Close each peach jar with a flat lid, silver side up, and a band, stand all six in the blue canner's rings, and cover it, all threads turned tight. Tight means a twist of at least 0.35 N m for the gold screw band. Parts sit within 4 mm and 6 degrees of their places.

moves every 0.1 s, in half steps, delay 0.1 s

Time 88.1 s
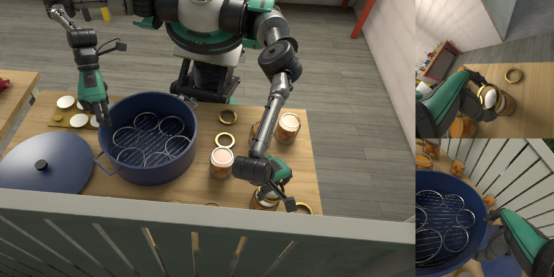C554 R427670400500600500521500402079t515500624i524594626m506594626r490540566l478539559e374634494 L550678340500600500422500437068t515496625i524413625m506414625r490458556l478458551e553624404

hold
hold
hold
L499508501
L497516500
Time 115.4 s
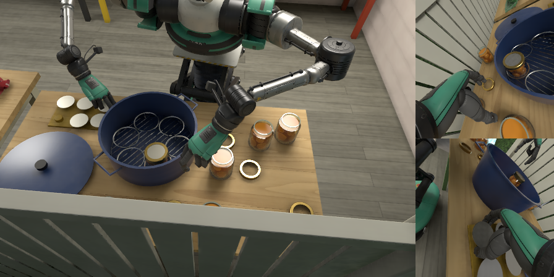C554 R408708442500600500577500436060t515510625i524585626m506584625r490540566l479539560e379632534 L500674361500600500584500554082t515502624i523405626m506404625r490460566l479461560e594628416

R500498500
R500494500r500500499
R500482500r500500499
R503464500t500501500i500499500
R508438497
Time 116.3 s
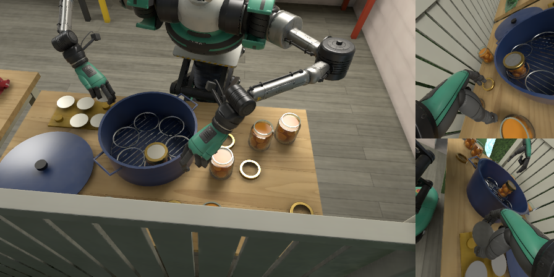C554 R412688441500600500577500436059t515511625i524586625m506583625r490540565l478539559e380632536 L500674361500600500584500554082t515502624i523405626m506404625r490460566l479461560e594628416

R549408477
R543436483
R535460486
R521480492
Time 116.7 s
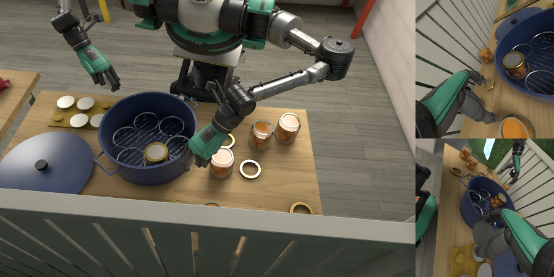C554 R421671437500600500577500436059t515511625i524586625m506583625r490540565l478539559e377633529 L500674361500600500584500554082t515502624i523405626m506404625r490460566l479461560e594628416

R508494497
R503498500
hold
hold
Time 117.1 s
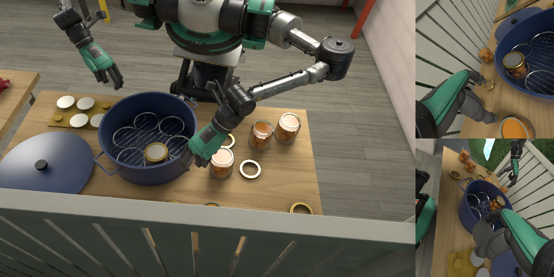C554 R423670436500600500577500436059t515511625i524586625m506583625r490540565l478539559e377633528 L500674361500600500584500554082t515502624i523405626m506404625r490460566l479461560e594628416

B500500504
B500500515
B500499531
B499499547
B499499560
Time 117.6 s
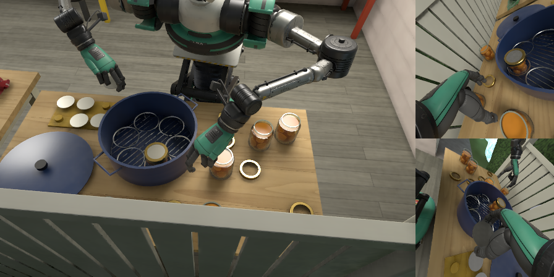C554 R428670431500600500581500441059t515511625i524586625m506583625r490540565l478539559e376633518 L509674361500600500581500559082t515502624i523405626m506404625r490460566l479461560e601628423

B499500568
B499499573
B499499572
B499499568
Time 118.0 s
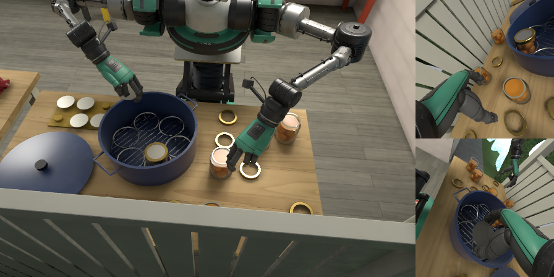C554 R446670418500600500591500458059t515511625i524586625m506583625r490540565l478539559e378633492 L539674365500600500567500574082t515502624i523405626m506404625r490460566l479461560e617628444

B499499558
B499499546
B500500530
B500500514
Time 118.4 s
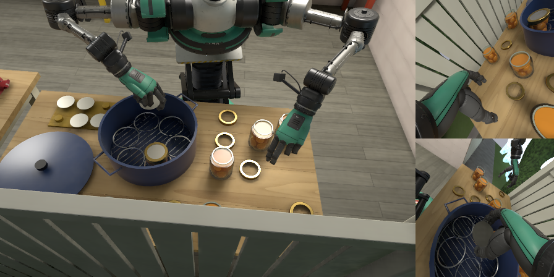C554 R462670410500600500596500472059t515511625i524586625m506583625r490540565l478539559e382633475 L562674372500600500555500583082t515502624i523405626m506404625r490460566l479461560e626628460

hold
hold
hold
hold
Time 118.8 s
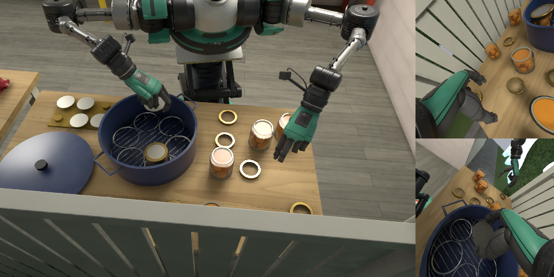C554 R463670410500600500596500473059t515511625i524586625m506583625r490540565l478539559e383633474 L564673373500600500554500584082t515502624i523405626m506404625r490460566l479461560e626628461

hold
R511496500 L504500490500498500500
R525490499 L508504477500496500500
R554486495 L517516456500494500500
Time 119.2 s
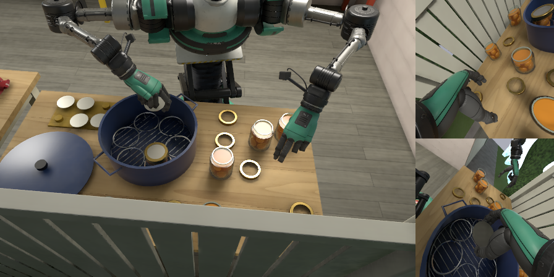C554 R464669410500600500596500473059t515511625i524586625m506583625r490540565l478539559e383634472 L564674372500600500553500585082t515502624i523405626m506404625r490460566l479461560e626628460

R579486492 L528530435500492500500
R606490489 L534546417500488500500
R621494490 L538558407500486500500e460520449
R630498490e565514375 L539570405499484499500e454524446
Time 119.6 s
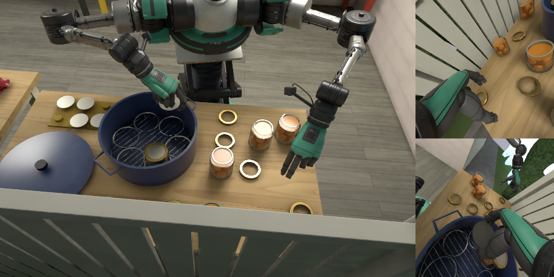C554 R481667408499600500596501474059t515511625i524586625m506583625r490540565l478539559e389637451 L570681358500600501548499588082t515502624i523405626m506404625r490460566l479461560e619632451

R633502490e579508380 L538574410497484500500e449532447
R633504490e591504388 L531572423497486500500
R633508490e600504399 L525566438497488500500
R633512490e607504411 L517550458499492499500
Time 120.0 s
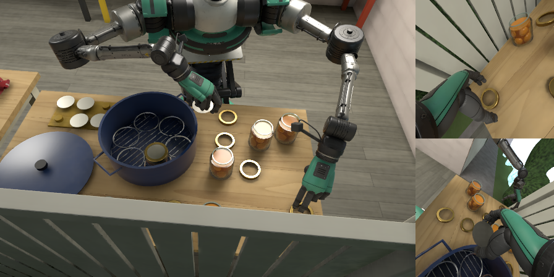C554 R508668406499600501596501474059t515511625i524586625m506583625r490540565l478539559e408638428 L577695340499600501539499592082t515502624i523405626m506404625r490460566l479461560e609639441

R631516489e611502426 L510530474499494499500
R628520491 L505512489
R626524492
R613528491
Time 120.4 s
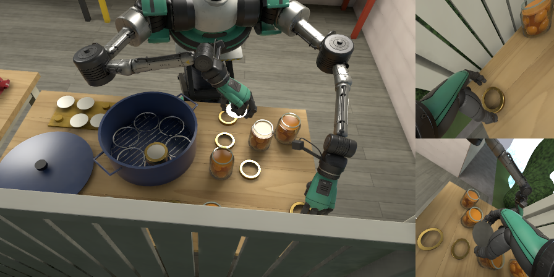C554 R535671404499600501597501474059t515511625i524586625m506583625r490540565l478539559e431639414 L579701336500600501536499593082t515502624i523405626m506404625r490460566l479461560e605641439

R593530491
R563524494
R537516496e532500495 L499498501
R516508498
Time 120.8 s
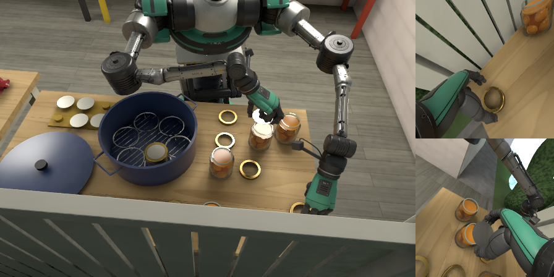C554 R552676403499600501597501474059t515511625i524586625m506583625r490540565l478539559e445641411 L579701336500600500536500593082t515502624i523405626m506404625r490460566l479461560e605641439

hold
hold
hold
hold
hold
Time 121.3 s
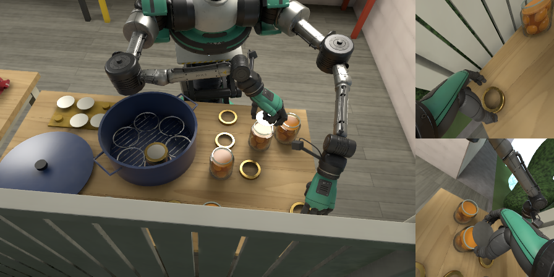C554 R553677403500600500596500474059t515511625i524586625m506583625r490540565l478539559e445640411 L579701336500600500536500593082t515502624i523405626m506404625r490460566l479461560e605641439

R500500500
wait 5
L500500497
hold
hold
hold
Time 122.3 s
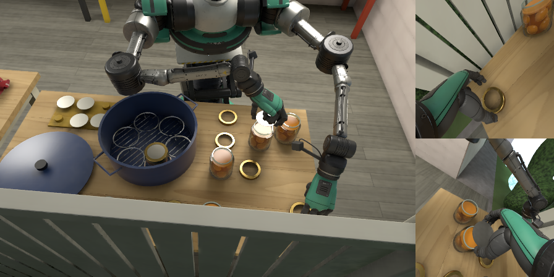C554 R553677403500600500596500474059t515511625i524586625m506583625r490540565l478539559e445641411 L579701335500600500536500593082t515502624i523405626m506404625r490460566l479461560e605641438

R500512503 L501506501
R499526504 L501516501
R499540504 L503528500
R500546506 L501532499
R499540504 L501530499
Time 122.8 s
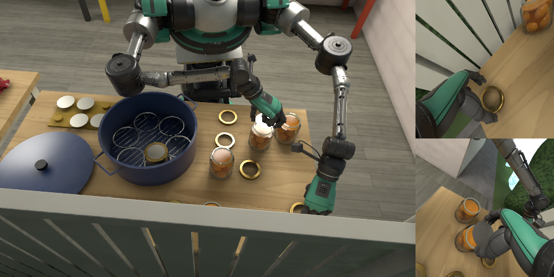C554 R553683404500600500596500474059t515511625i524586625m506583625r490540565l478539559e445644411 L579705335500600500536500593082t515502624i523405626m506404625r490460566l479461560e604644438

R500528503 L503522500
R500518500 L501512501
R499516501m500499500
hold
